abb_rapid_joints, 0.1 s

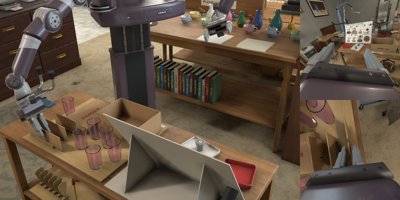R joints 58 95 8 38 43 48 59, 421 -562 65, 43 26 -86, 51 -86 0, 20. L joints 61 55 36 112 -93 -84 135, 349 251 304, 83 -56 -7, -54 -76 -37, 94. Torso joints 884. Base. Camera 1592 -537 796, -82 30 -49, 37 93 -5
T_ROB_R: MoveAbsJ [58.5,95.0,7.5,38.0,42.8,47.9,58.9], vmax, fine, tool0;
T_ROB_R: g_MoveTo 20.0;
T_ROB_L: MoveAbsJ [61.0,54.6,36.1,112.5,-92.9,-84.3,134.9], vmax, fine, tool0;
T_ROB_L: g_MoveTo 94.0;
Set_torso [884.0];
Set_base [0.0,0.0,0.0];

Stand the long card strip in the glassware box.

T_ROB_R: MoveAbsJ [58.5,97.4,6.6,36.1,42.7,48.0,59.3], vmax, fine, tool0;
